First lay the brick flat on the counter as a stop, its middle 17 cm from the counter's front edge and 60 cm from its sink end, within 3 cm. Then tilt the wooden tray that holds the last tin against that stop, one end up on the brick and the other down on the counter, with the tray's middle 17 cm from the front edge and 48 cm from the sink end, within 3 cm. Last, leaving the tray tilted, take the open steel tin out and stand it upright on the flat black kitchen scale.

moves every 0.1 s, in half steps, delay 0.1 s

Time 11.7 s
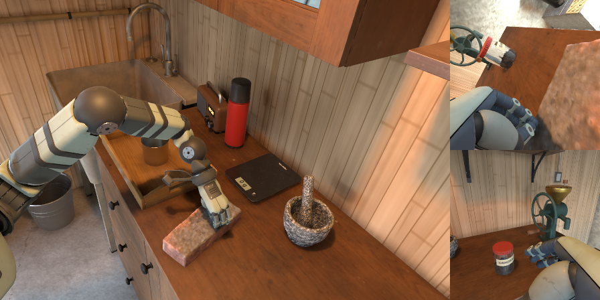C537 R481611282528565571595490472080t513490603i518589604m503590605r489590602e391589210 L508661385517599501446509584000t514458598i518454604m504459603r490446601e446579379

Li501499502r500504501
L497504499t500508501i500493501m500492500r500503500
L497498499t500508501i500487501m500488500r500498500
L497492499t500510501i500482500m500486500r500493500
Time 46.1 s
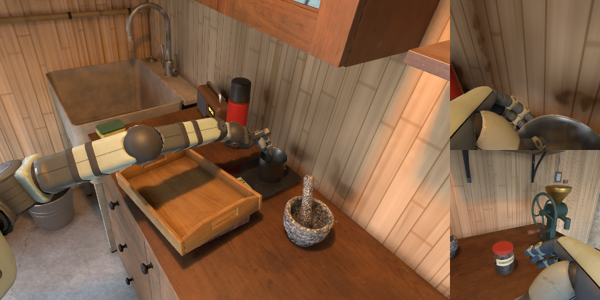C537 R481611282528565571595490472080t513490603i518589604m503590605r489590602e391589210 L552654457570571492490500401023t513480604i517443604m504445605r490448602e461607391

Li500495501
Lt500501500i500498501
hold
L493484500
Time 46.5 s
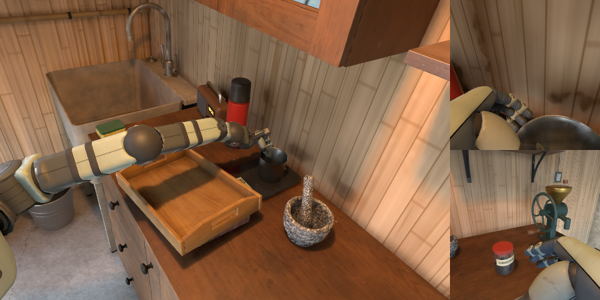C537 R481611282528565571595490472080t513490603i518589604m503590605r489590602e391589210 L552654457570571493490500401036t513485604i518436605m504437605r490437602e461607391

L488466500
L479446497
L471436492
L458432482
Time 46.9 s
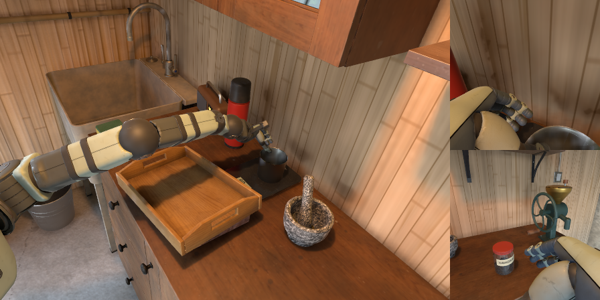C537 R481611282528565571595490472080t513490603i518589604m503590605r489590602e391589210 L549646457570571492490500401035t512485604i518437606m504437605r490437602e459602390

L443432469
L432436460
L430442456e468444433
L441454462
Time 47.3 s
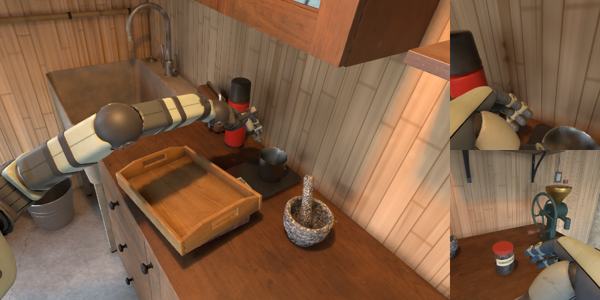C537 R481611282528565571595490472080t513490603i518589604m503590605r489590602e391589210 L537633450571570493490500401035t512485604i518437606m504437605r490437602e453587380

L458466474
L475480487
L490494495
hold
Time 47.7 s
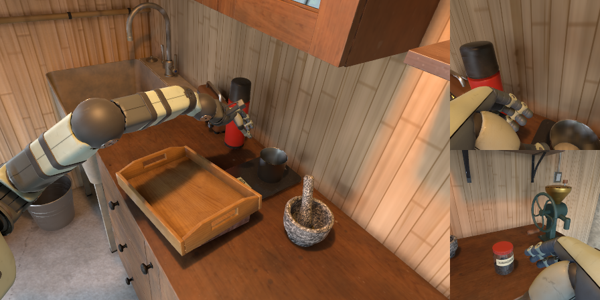C537 R481611282528565571595490472080t513490603i518589604m503590605r489590602e391589210 L530627445570571493490500401035t512485604i518437606m504437605r490437602e448580371

hold
hold
hold
hold
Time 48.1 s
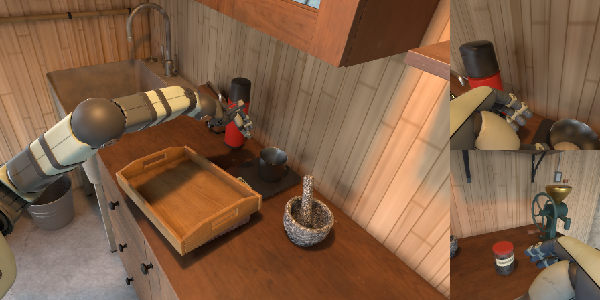C537 R481611282527565571595490472080t513490603i518589604m503590605r489590602e391589210 L530627445570571493490500401035t512485604i518437606m504437605r490437602e448580371

hold
hold
hold
hold
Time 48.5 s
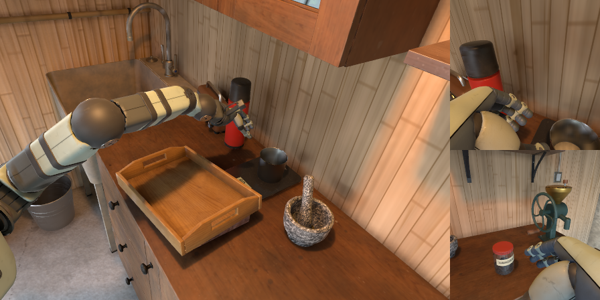C537 R481611282528565571595490472080t513490603i518589604m503590605r489590602e391589210 L530627445570571493490500401035t512485604i518437606m504437605r490437602e448580371

hold
hold
hold
hold
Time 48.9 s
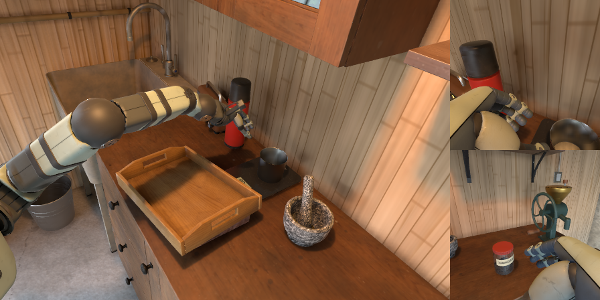C537 R481611282528565571595490472080t513490603i518589604m503590605r489590602e391589210 L530627445570571493490500401035t512485604i518437606m504437605r490437602e448580371

hold
hold
hold
hold
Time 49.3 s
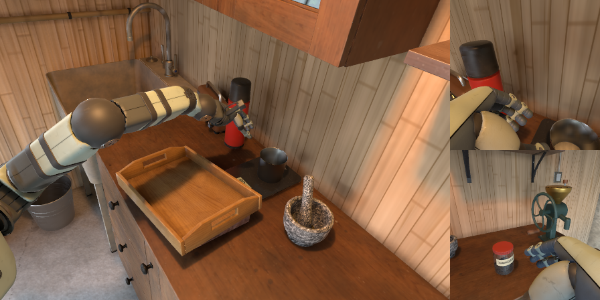C537 R481611282528565571595490472080t513490603i518589604m503590605r489590602e391589210 L530627445570571493490500401035t512485604i518437606m504437605r490437602e448580371

hold
hold
hold
hold
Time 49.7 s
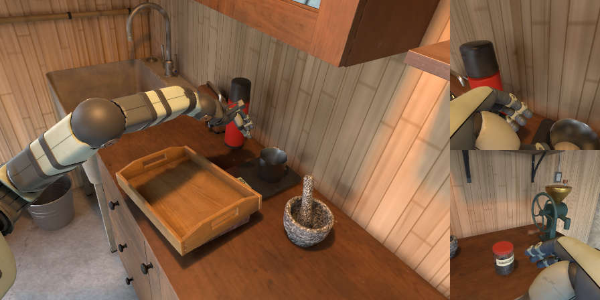C537 R481611282528565571595490472080t513490603i518589604m503590605r489590602e391589210 L530627445570571493490500401035t512485604i518437606m504437605r490437602e448580371

done
